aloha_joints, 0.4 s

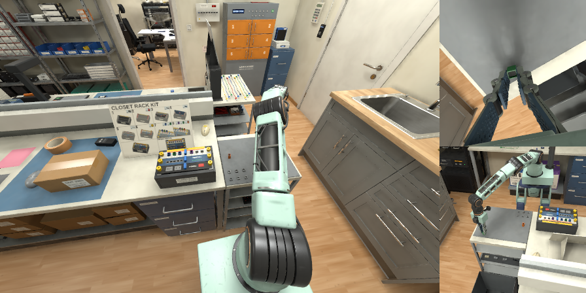R joints 18 70 -30 44 30 71 -18, 634 -328 48, 1 -1 -100, 37 93 0, 16. Torso joints 400. Base. Camera -2 118 676, 67 -14 -72, -21 -98 0
[0.310, 1.223, -0.530, 0.760, 0.523, 1.242, -0.306, 0.11, 0.400, 0.000, 0.000, 0.000]

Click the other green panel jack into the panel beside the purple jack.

[0.280, 1.166, -0.537, 0.816, 0.513, 1.253, -0.286, 0.00, 0.400, 0.000, 0.000, 0.000]
